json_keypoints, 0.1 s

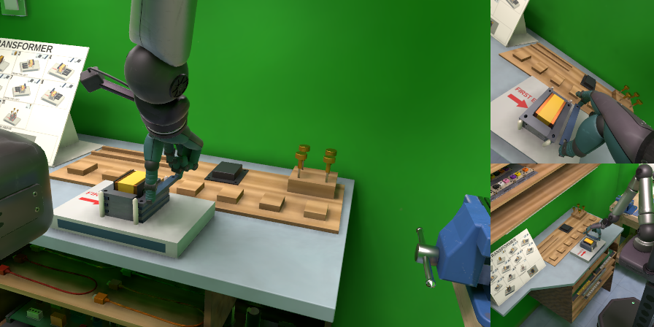R 441 -19 88, -2 15 -99, 99 13 0, 96, tips 10 2 125, 24 125 114, 3 108 125, -10 40 66, -21 39 60. Base. Camera -103 -341 361, 89 29 -34, 33 -94 6
{"arm": {"points": [443.0, -37.6, 206.9, 383.7, -26.6, 88.1, 498.7, -11.7, 88.6], "thumb": [10.5, 2.2, 125.1], "index": [23.9, 125.0, 114.3], "middle": [3.3, 108.0, 124.9], "ring": [-9.9, 40.2, 65.7], "little": [-21.1, 38.6, 59.6]}, "base": [0.0, 0.0, 0.000]}

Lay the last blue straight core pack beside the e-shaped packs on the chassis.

{"arm": {"points": [441.8, -28.2, 200.0, 388.7, -15.1, 81.1, 492.4, -3.6, 81.9], "thumb": [10.4, 14.5, 126.2], "index": [24.3, 128.7, 111.2], "middle": [4.2, 95.8, 126.7], "ring": [-9.9, 40.3, 65.9], "little": [-20.8, 38.6, 59.5]}, "base": [0.2, 0.0, 0.000]}
